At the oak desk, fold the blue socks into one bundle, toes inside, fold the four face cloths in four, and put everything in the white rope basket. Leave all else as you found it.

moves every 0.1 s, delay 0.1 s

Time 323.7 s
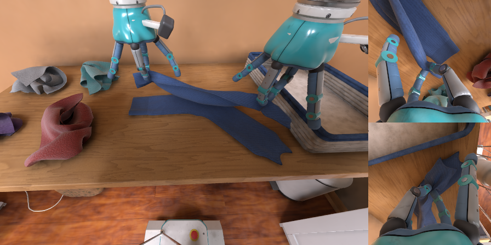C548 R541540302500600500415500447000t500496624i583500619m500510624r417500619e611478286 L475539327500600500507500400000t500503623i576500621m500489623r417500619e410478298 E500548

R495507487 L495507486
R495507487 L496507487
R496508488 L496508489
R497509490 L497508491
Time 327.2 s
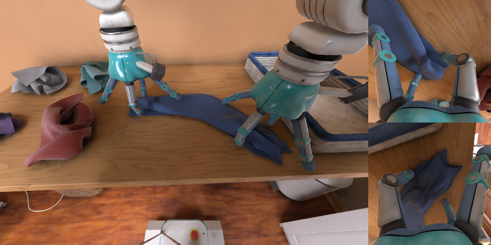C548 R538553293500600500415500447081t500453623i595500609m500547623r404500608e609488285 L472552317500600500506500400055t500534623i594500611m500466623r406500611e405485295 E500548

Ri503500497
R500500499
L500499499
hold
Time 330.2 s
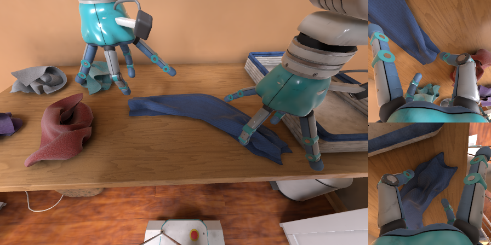C548 R539550292500600500415500447081t500453623i594500610m500547623r404500608e610486285 L468534316500600500513500401055t500534623i595500610m500466623r406500610e400475295 E500548

R501498498500499500500 L486469493500493501500
R502498498 L485469492500492501500
R502498498500499500500 L484469491500492500500
L484473491500494500500
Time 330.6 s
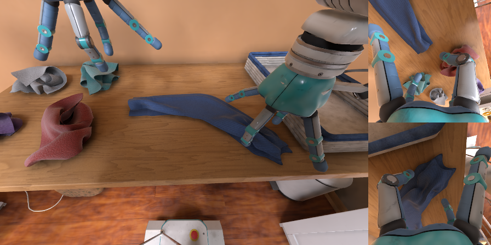C548 R539550291500600500416500446081t500453623i594500610m500547623r404500608e611486285 L462521313500600500524500403055t500534623i595500610m500466623r406500610e393467293 E500548

R501499498500499499500 L486477492500495500500
L489482493499495500500
L492486495
L495492497500498500500
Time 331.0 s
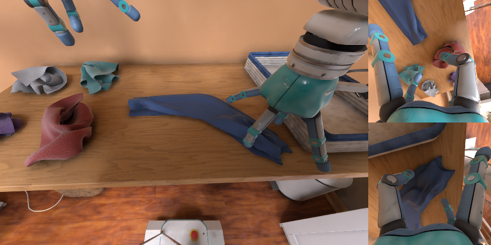C548 R540550291501600500417500445081t500453623i594500610m500547623r404500608e611486285 L456511310500600500533500406055t500534623i595500610m500466623r406500610e387462290 E500548

hold
hold
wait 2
R501500498
R502501497
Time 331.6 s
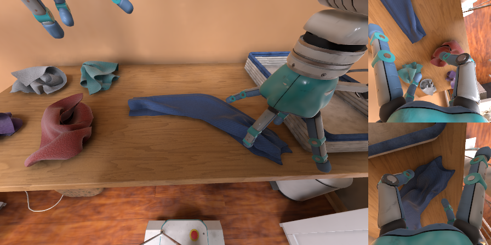C548 R540550291500600500417500444081t500453623i594500610m500547623r404500608e611486285 L455509309500600500534500406055t500534623i595500610m500466623r406500610e386461289 E500548

R503504495
R504506495
R503507496
R501507498
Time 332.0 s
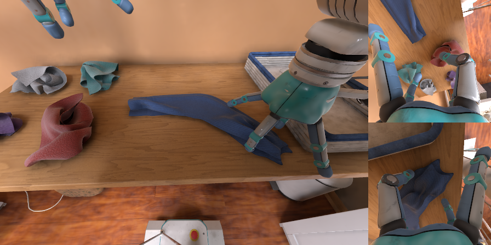C548 R541552289501600500417500445081t500453623i594500610m500547623r404500608e612487283 L455509309500600500534500406055t500534623i595500610m500466623r406500610e386461289 E500548

R500506499
R500504499
hold
hold
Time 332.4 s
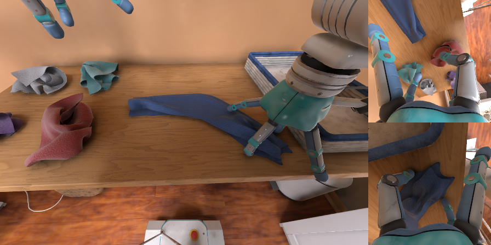C548 R541554289500600500417500444080t500453623i594500610m500547623r404500608e612488283 L455509309500600500534500406055t500534623i595500610m500466623r406500610e386461289 E500548

R501501500
R501502500
Rm500500501
hold
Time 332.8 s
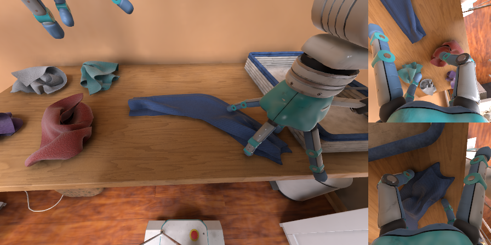C547 R541555289500600500417500444080t500453623i594500610m500547623r404500608e612488283 L455509309500600500534500406055t500534623i595500610m500466623r406500610e386461289 E500548

hold
Rt500505500i502500498m500495501
R500501499
Rt500505500
Rt500505500m500495500
Rt500505500m500495500
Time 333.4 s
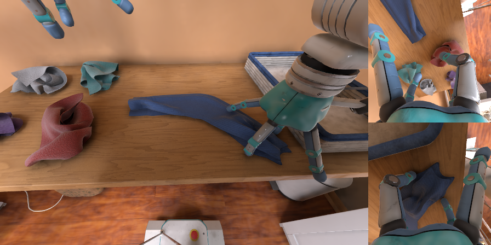C547 R541555289500600500417499444074t500458623i594500611m500545623r404500608e612488283 L455509309500600500534500406055t500534623i595500610m500466623r406500610e386461289 E500548

Rt500505500
Rt500505500
Rt500505500m500495500
Rt500505500
Rt500505500m500499500
Rt500505500
Rt500505500
Rt500505500
Rt500505500m500499501
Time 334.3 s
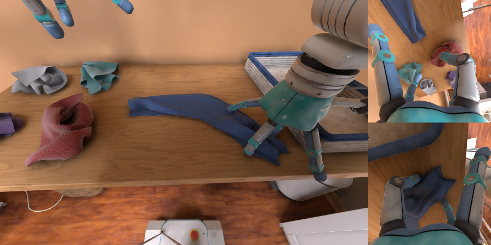C547 R541555289500600500417500444064t500468623i594500611m500545623r404500608e612488283 L455509309500600500534500406055t500534623i595500610m500466623r406500610e386461289 E500548

Rt500505500
Rt500505500
Rt500506500
R501502499500500500500t500506500
Rt500506500
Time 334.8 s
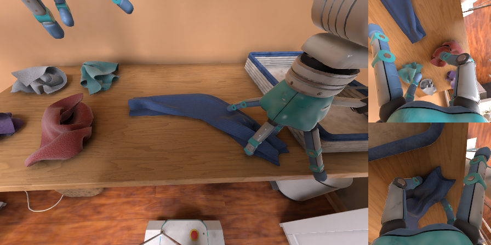C547 R541554289500600500417500444060t500473624i594500611m500545623r404500608e612488283 L455509309500600500534500406055t500534623i595500610m500466623r406500610e386461289 E500548

R500502499t500506500m500499500
Rt500506500m500499500
Rt500506499
Rt500507499
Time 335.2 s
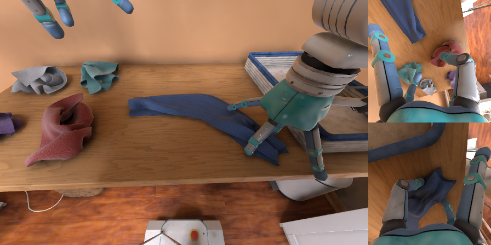C547 R541554289500600500417501444055t500477624i594500611m500546623r404500608e612488283 L455509309500600500534500406055t500534623i595500610m500466623r406500610e386461289 E500548

Rt500506499
Rt500505500
Rt500504500m500501500
Rt500504500
Rt500505500
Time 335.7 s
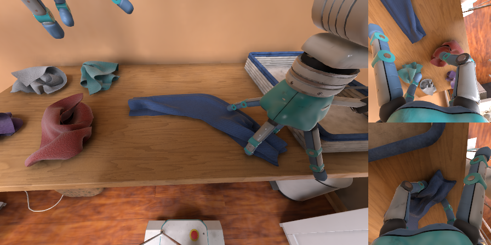C547 R541554289500600500417500444048t500485623i594500611m500546623r404500608e612488283 L455509309500600500534500406055t500534623i595500610m500466623r406500610e386461289 E500548

Rt500505500
Rt500505500
Rt500505500
Rt500505500
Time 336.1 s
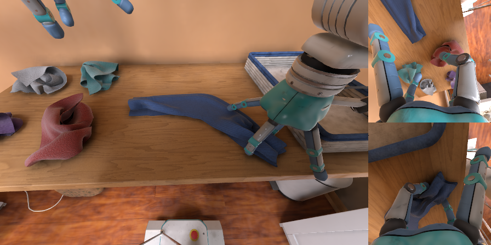C547 R541554289500600500417501444044t500490623i594500611m500546623r404500608e612488283 L455509309500600500534500406055t500534623i595500610m500466623r406500610e386461289 E500548

Rt500505500
Rt500505500
Rt500505500
Rt500505500
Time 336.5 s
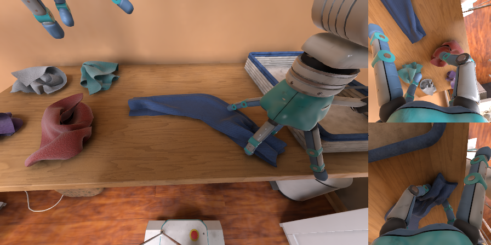C547 R541554289500600500417501444038t500495623i594500610m500546623r404500608e612488283 L455509309500600500534500406055t500534623i595500610m500466623r406500610e386461289 E500548

Rt500505500
Rt500506496m500488499
Rt500518485i499500500m500466491r502500502
Rt500527473i497500503m500449477r503500503
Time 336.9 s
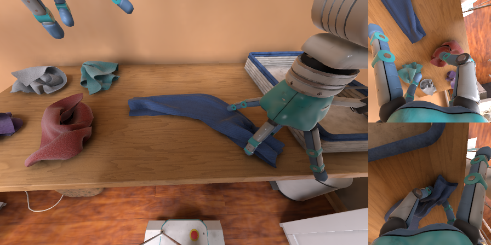C547 R541555289500600500417500444028t500502621i594500610m500544622r404500608e612488283 L455509309500600500534500406055t500534623i595500610m500466623r406500610e386461289 E500548

Rt500526474i495500504m500452472r505500504
Rt500520482i495500504m500464477r505500504
Ri495500504m500464478r505500504
Ri495500503m500463477r505500504
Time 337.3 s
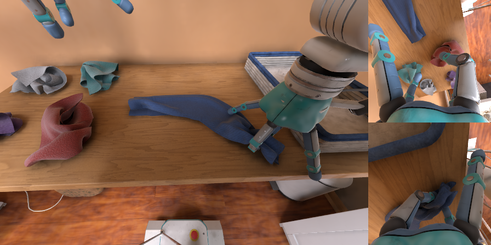C548 R541555289500600500417500444001t500512615i589500615m500526619r409500612e612489283 L455509309500600500534500406055t500534623i595500610m500466623r406500610e386461289 E500548

Rt500519480i497500502m500462475r506500504
Rt500519479i498500501m500461473r506500504
Rt500519478i496500502r506500504
Rr506500503
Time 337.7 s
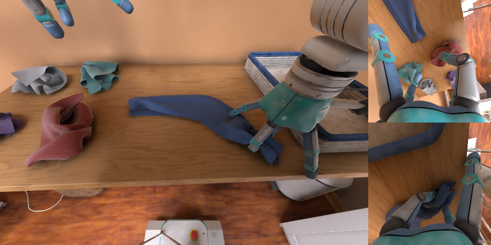C548 R541555289500600500417500444001t500512616i585500617m500526620r415500617e612489283 L455509309500600500534500406055t500534623i595500610m500466623r406500610e386461289 E500548

Ri496500502r506500503
Ri496500502r506500503
Ri496500502r506500503
Ri496500502
Ri497500501
Ri497500501
Rr505500502
hold
Rr504500502
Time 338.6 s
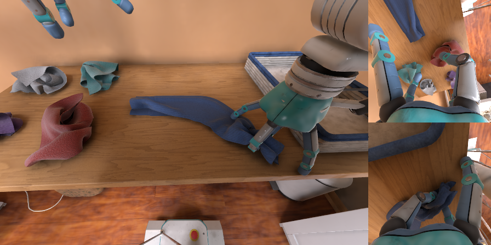C548 R541555289500600500417500444000t500513616i576500621m500526620r421500620e612489283 L455509309500600500534500406055t500534623i595500610m500466623r406500610e386461289 E500548

hold
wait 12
R500496499
R500492500
R499487501
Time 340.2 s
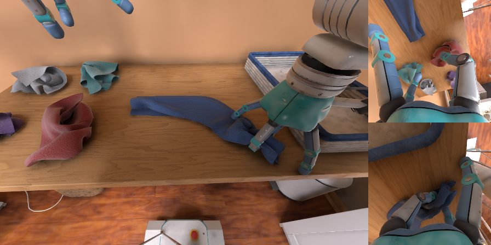C548 R541554289500600500417500444000t500513616i576500622m500526620r422500621e612488283 L455509309500600500534500406055t500534623i595500610m500466623r406500610e386461289 E500548

R498484501
R498481502500499500500
R497480503500498500500
R496480504500496500500e497485507
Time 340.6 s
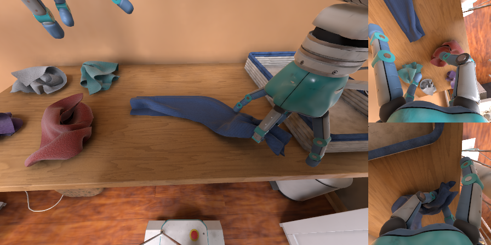C548 R540547290500600500417500444000t500513616i576500622m500526620r424500622e612485284 L455509309500600500534500406055t500534623i595500610m500466623r406500610e386461289 E500548

R494480506500494500500
R493481508500493500500
R493481509500493500500
R493482510500493500500
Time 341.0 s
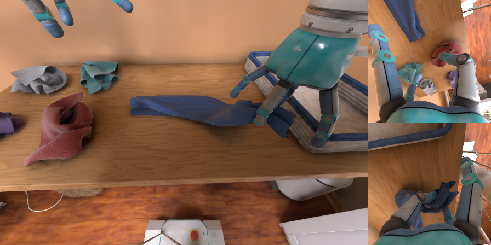C548 R538538294500600500424500436000t500513616i576500622m500526620r424500622e609477288 L455509309500600500534500406055t500534623i595500610m500466623r406500610e386461289 E500548

R491483511500493500500
R491485511500493500500
R491487511500492500500
R490487511501492500500
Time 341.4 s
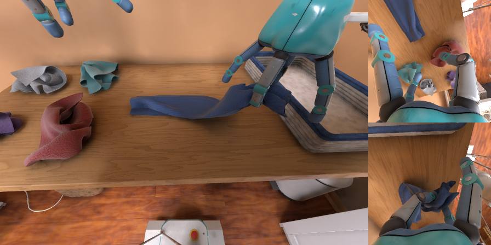C548 R534533298500600500430500429000t500513616i576500622m500526620r424500622e606474290 L455509309500600500534500406055t500534623i595500610m500466623r406500610e386461289 E500548

R490488512501492500500
R490488512500491500500
R489489513500491500500
R488490514500491500500
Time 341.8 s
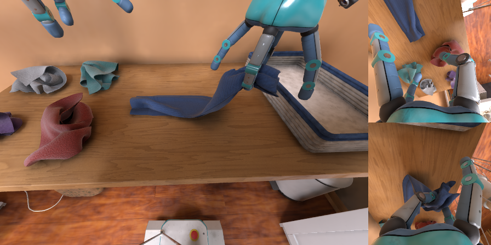C548 R530528304500600500440500420000t500513616i576500622m500526620r424500622e602471293 L455509309500600500534500406055t500534623i595500610m500466623r406500610e386461289 E500548

R488491514500491500500
R488492513501492500500
R490493511501494500500
R492495509500495500500
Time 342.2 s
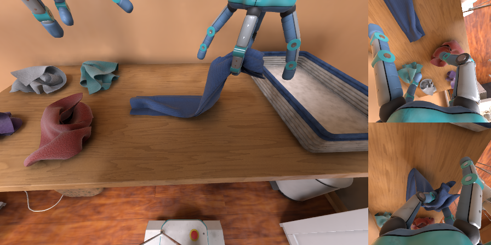C548 R525525310500600500450500413000t500513616i576500622m500526620r424500622e596469295 L455509309500600500534500406055t500534623i595500610m500466623r406500610e386461289 E500548

R494496506500496500500
R497497503
hold
hold
